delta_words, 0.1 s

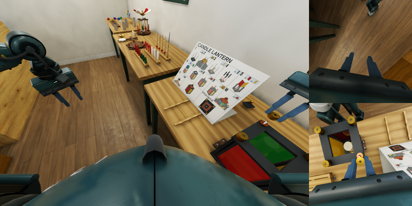R 388 270 190, -33 93 -16, -41 1 91, 24. L -338 313 293, 0 100 -1, -70 0 -72, 40. Base. Head 0 49. Camera 495, 0 75 66, 100 0 0

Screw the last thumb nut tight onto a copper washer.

R left 4 down 2 near 4 tipaway 0 close 23 L right 0 B500500500
